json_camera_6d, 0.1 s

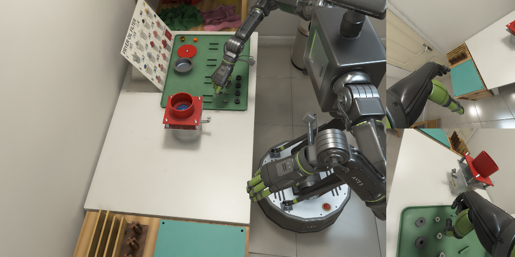R 141 -169 1635, 9 59 81, -66 64 -39, 17, tips 17 24 106, 17 68 107, 6 44 74, -10 40 66, -21 39 60. L 212 149 935, 10 56 82, 99 -10 -5, 96, tips 15 12 123, 21 -106 124, 4 -106 125, -13 -107 122, -28 -104 102. Base. Camera 2087, -9 -57 -82
{"right": {"position": [0.141, -0.169, 1.635], "rotation": [0.746, 0.496, -0.445, -0.660, 0.641, -0.392], "gripper": 0.017, "thumb": [0.017, 0.024, 0.106], "index": [0.017, 0.068, 0.107], "middle": [0.006, 0.044, 0.074], "ring": [-0.010, 0.040, 0.066], "little": [-0.021, 0.039, 0.060]}, "left": {"position": [0.212, 0.149, 0.935], "rotation": [-0.058, -0.819, 0.571, 0.994, -0.102, -0.046], "gripper": 0.096, "thumb": [0.015, 0.012, 0.123], "index": [0.021, -0.106, 0.124], "middle": [0.004, -0.106, 0.125], "ring": [-0.013, -0.107, 0.122], "little": [-0.028, -0.104, 0.102]}, "base": [0.000, 0.000, 0.000]}

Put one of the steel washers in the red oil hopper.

{"right": {"position": [0.150, -0.152, 1.669], "rotation": [0.785, 0.460, -0.414, -0.611, 0.681, -0.403], "gripper": 0.011, "thumb": [0.017, 0.026, 0.106], "index": [0.017, 0.066, 0.107], "middle": [0.005, 0.044, 0.074], "ring": [-0.010, 0.040, 0.065], "little": [-0.021, 0.040, 0.060]}, "left": {"position": [0.211, 0.150, 0.935], "rotation": [-0.058, -0.819, 0.571, 0.994, -0.102, -0.046], "gripper": 0.096, "thumb": [0.015, 0.012, 0.123], "index": [0.021, -0.106, 0.124], "middle": [0.004, -0.106, 0.125], "ring": [-0.013, -0.107, 0.122], "little": [-0.028, -0.104, 0.102]}, "base": [0.000, 0.000, 0.000]}
